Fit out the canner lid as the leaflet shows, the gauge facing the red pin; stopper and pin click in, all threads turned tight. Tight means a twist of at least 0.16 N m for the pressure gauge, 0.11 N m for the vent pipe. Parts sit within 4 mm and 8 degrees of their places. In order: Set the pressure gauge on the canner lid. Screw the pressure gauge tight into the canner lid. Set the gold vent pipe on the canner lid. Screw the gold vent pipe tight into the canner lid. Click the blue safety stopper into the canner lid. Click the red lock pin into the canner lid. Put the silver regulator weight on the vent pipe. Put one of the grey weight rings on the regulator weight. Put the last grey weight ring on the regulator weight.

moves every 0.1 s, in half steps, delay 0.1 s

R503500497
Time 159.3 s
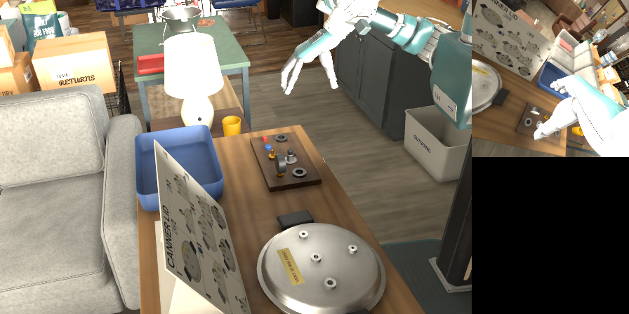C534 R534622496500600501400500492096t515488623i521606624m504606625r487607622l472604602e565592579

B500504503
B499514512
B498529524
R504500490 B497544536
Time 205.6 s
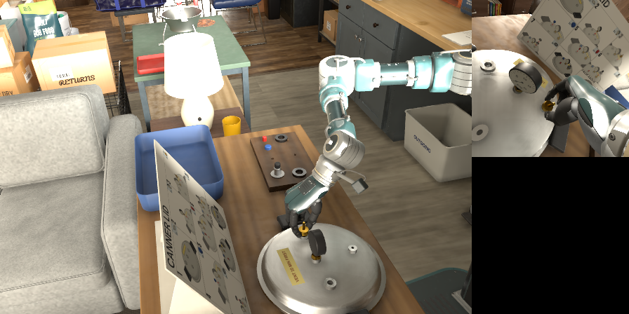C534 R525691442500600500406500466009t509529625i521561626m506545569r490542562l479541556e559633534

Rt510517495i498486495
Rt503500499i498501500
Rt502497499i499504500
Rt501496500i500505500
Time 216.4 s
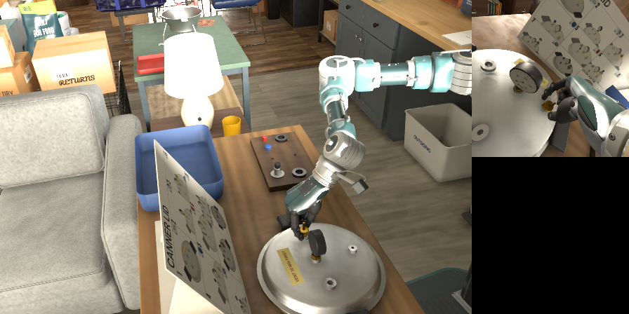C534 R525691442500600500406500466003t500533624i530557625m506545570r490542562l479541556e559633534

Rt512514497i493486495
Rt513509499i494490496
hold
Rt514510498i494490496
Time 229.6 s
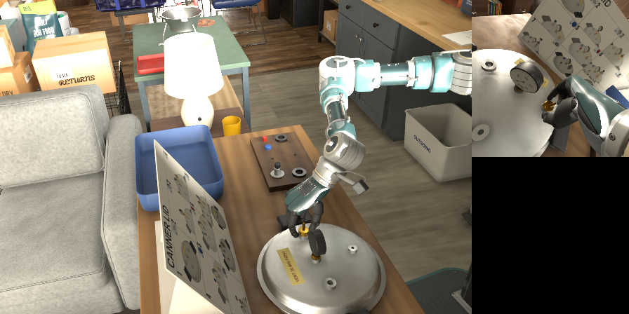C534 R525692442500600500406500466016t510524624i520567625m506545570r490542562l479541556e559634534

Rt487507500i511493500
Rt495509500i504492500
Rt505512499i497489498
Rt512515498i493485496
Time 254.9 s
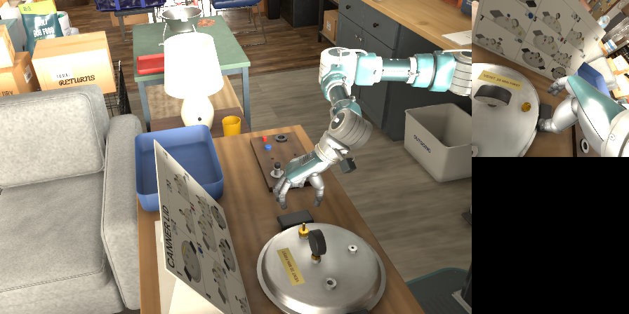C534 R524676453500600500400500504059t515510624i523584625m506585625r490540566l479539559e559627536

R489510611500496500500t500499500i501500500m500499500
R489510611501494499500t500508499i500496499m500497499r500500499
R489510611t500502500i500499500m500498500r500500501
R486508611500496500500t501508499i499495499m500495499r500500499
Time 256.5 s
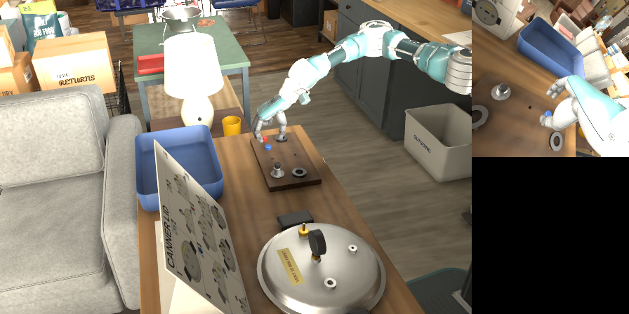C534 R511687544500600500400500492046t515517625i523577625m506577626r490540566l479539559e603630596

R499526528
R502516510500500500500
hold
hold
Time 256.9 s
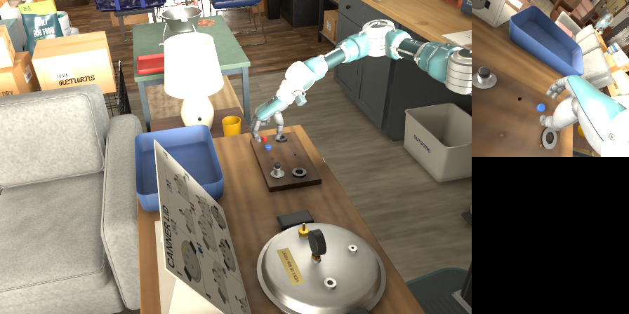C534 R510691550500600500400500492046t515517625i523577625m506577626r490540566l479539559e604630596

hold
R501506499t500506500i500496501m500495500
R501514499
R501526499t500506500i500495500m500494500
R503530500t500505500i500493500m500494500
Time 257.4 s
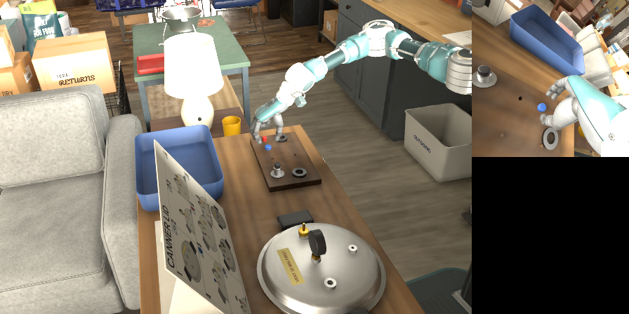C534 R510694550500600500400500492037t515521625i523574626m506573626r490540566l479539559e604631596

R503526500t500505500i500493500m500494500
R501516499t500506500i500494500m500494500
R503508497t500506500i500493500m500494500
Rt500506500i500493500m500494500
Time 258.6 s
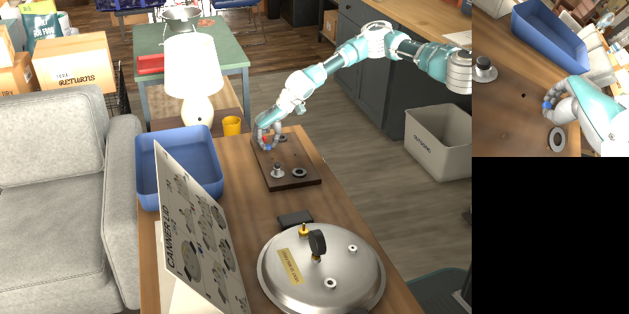C534 R510699550500600500400500492012t515533624i524559626m506561625r490540564l479539558e603631596

R503472497r500500497l501501497
R504446487500498500500r500500497
R508422470500494500500
R511412446500490500500r500501497l500500498
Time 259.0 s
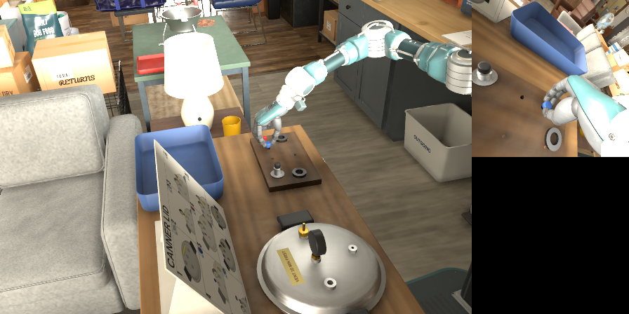C534 R510692549500600500400500491011t515533624i524559626m506560625r491540560l479540554e604630596

R516420420500486500500
R516436401500484500500
R518450393500482500500t501517494r499501498l500501499
R518458390500480500500
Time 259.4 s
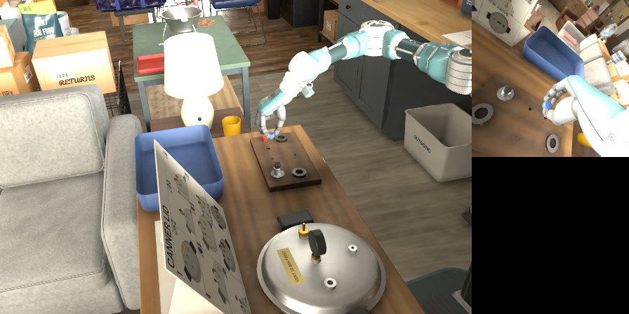C534 R513677533500600500402500482011t515533624i524559626m506560625r491541558l479540552e598629593

R521464387500480500500
R521466387500480500500r500502499l500501499
R521468387500480500500
R519468386500480500500
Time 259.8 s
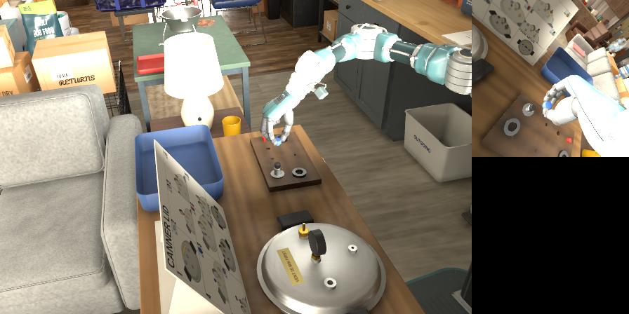C534 R517670511500600500405500468011t515533624i524559626m506560625r490542556l478541551e587629585

R519468386500480500500
R521468387500480500500
R521466387500480500500
R521468387500480500500e454448434
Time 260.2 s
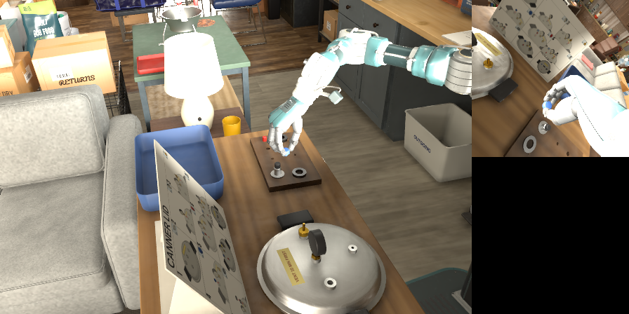C534 R520665491500600500410500457011t515533624i524559626m506560625r490543556l478542551e578628576

R519468386497478500500
R520464388499480501500
R521468387500480500500
R521468387500480500500
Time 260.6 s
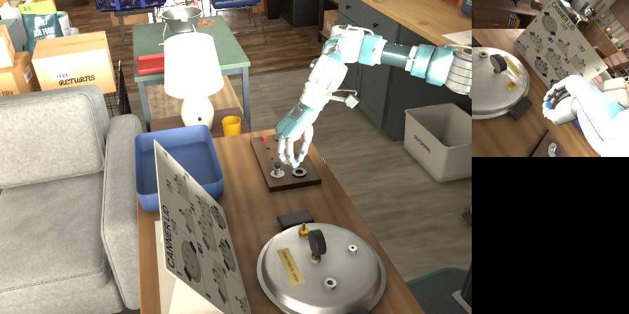C534 R524658469500600500417500444011t515533624i524559626m506560625r490543556l478542551e569621561

R521468387500480500500e467480411
R521472387499480501500e473480411
R521478387499480501500e477484406
R521498387499482501500e481496408
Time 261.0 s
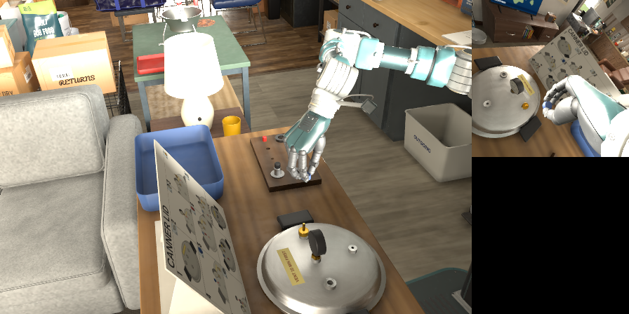C534 R527652446500600500425500433011t515533624i524559626m506560625r490543556l478542551e562616543

R520522391499484499500e485506412
R519550398500488500500
R516570410500492500500
R514586421499496501500
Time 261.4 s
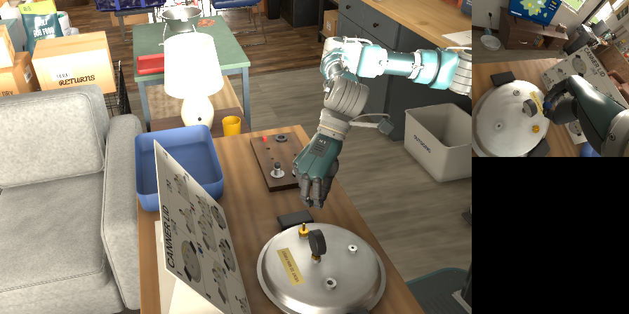C534 R532658422500600500434501425011t515533624i524559626m506560625r490543556l478542551e558619521

R513594431499496501500
R512592441
R512584451e502542453
R508566464e504530463
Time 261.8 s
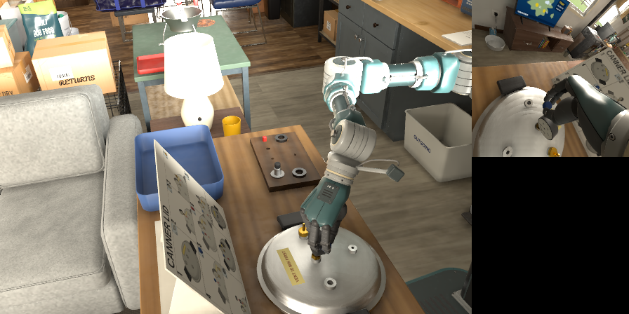C534 R534674410500600500436500423011t515533624i524559626m506560625r490543556l478542551e558626512

R506546476i498490496
R504528487
R504512493
hold
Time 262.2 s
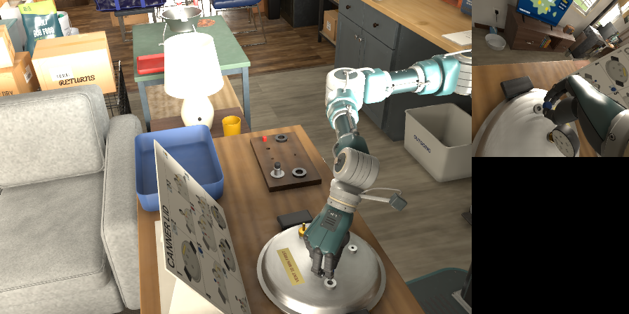C534 R535684405500600500436500423011t515533624i524559626m506560625r490543556l478542551e559631507

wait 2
R503500500
R504506501
R506510500
R506512500
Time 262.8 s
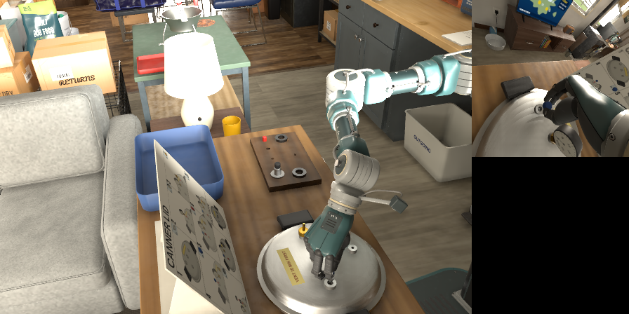C534 R535685405500600500436500423011t514533624i524559625m506560625r490543556l478542551e559631507

R506510500
R506512500
R506512500
R504512498
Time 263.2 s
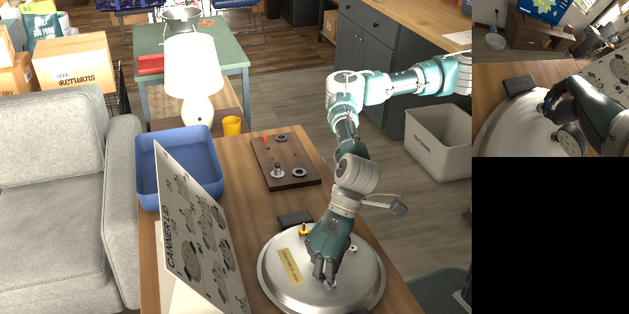C534 R535688405500600500436500423011t514533624i524559625m506560625r490543556l478542551e559633507

R504510498
R503510500
R503510500t503517495i498490496
R503508500
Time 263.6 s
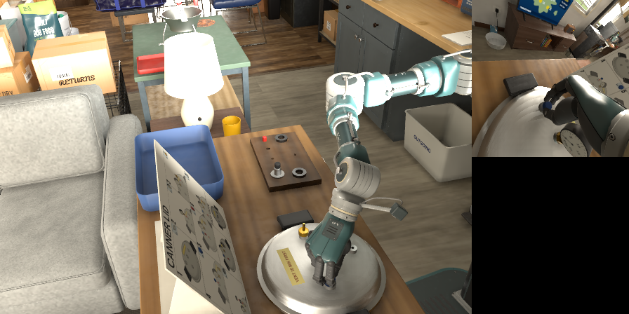C534 R536690405500600500436500423011t514533624i524559625m506560625r490543556l478542551e559634507

hold
hold
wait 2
R501506499
R501510499
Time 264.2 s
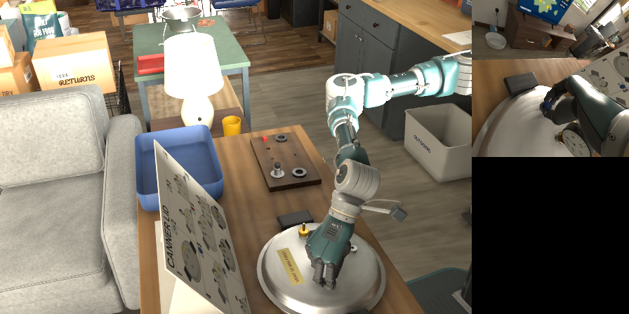C534 R536691405500600500436500423012t515533625i523558625m506560625r490543556l478542551e559635507

R503516500
R503520500
R503524500
R503526500
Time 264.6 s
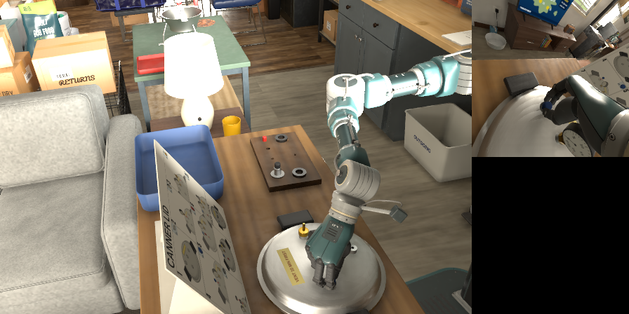C534 R536692405499600499436499423012t515532625i523558625m505560625r490543556l478542551e559636507

hold
Ri499492497
Rt502519494
hold
R501516501
R501508501
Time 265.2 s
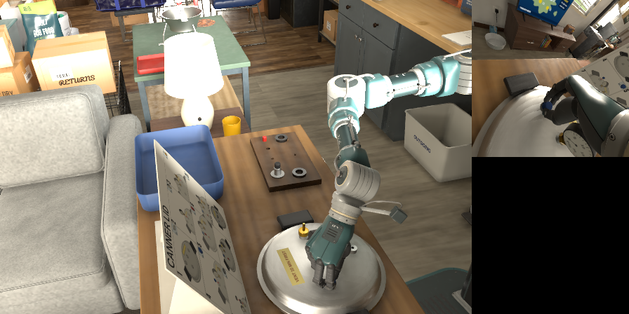C534 R536692405499600499436499423011t515532625i524557625m505559624r490543556l478542551e559636506

R503500500
R503496500
R503494500
hold
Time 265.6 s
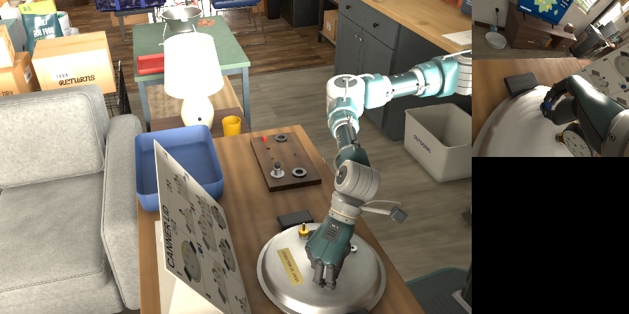C534 R536691405500600500436500423011t515532625i524558625m505560625r490543556l478542551e559635507

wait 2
Rt501509497i499496499m500496498
Rt500499500i500499500m500499500
R501494499i500501500m500501500
Rt500499500i500501500m500502500
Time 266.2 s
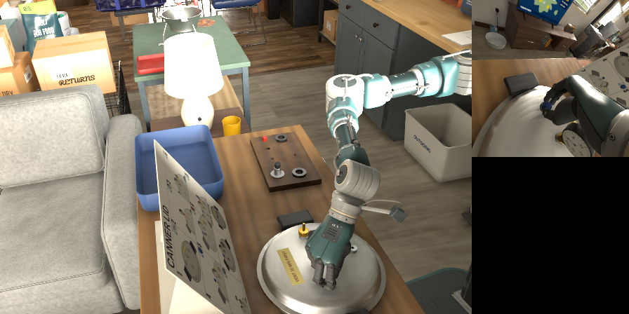C534 R536691405500600500436500423014t515530625i524559625m505561626r490543556l478542551e559635507

Rt500499500i500502500m500502500
R503498500t500498500i500503500m500503500
R503484500t500493500i500509500m500508500r500499504l500499503e500488500
R503462503t500490500i500512500m500510500e499478501
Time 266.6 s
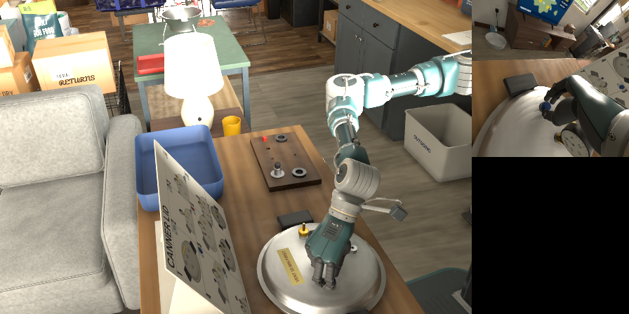C534 R536690405500600500436500423018t515529625i524561625m505563625r490543556l478542551e559635507

R503430511m501508500r500498507l501498506e496460513
R504410522
R504402547500502500500t500499500r500501503l500500503
R505414572m500501500r500500502l500500502
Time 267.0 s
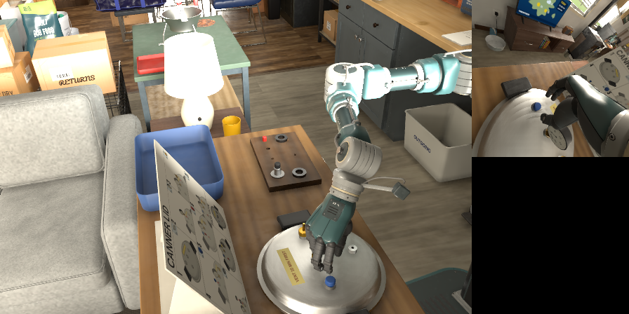C534 R536676408500600500436500424037t515520625i524572625m506573625r490541563l479539557e559628509

R504448598i499501500r500500502l500500502e499472594
R503474610500502500500
R499498618501504499500r500499501
R496506618r500499501
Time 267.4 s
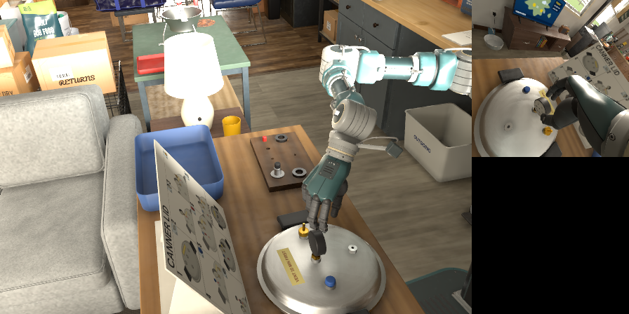C534 R535666431500600499434499425038t515520625i523573625m506573625r490541565l478539559e559622533

R491512615501502499500
R488510615500502500500e533510607
R485510616500504500500e539502603
R484508617e545506597
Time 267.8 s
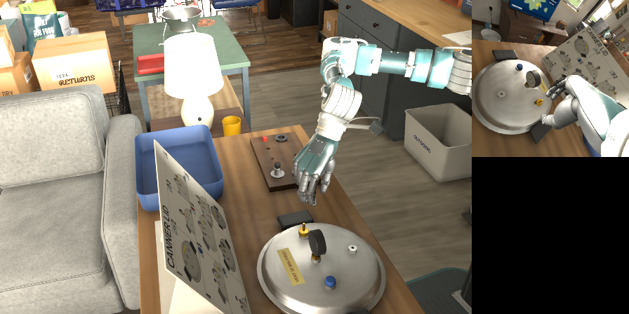C534 R533668451500600499433499426038t515520625i523573625m506573625r490540566l479540559e563624549

R482510616503502500500e549512592
R479508616503502500500e554512589
R478510614501504499500e555512579
R478510614e561508576
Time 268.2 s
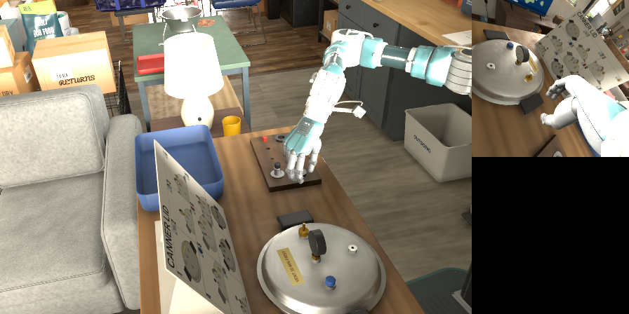C534 R528671477500600500431500428038t515520625i523573625m506573625r490540566l479540559e575626572

R478510614500504500500
R475508615
R475508615
R475508615500502500500
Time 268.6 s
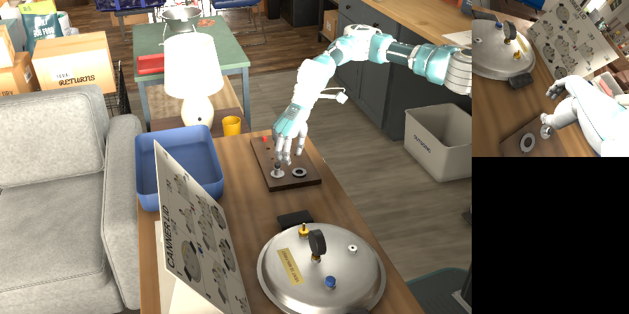C534 R522673501500600500430500429038t515520625i523573625m506573625r490540566l479540559e587628585

R475508615500504500500
R475508615
R476510613503504500500
R476508613
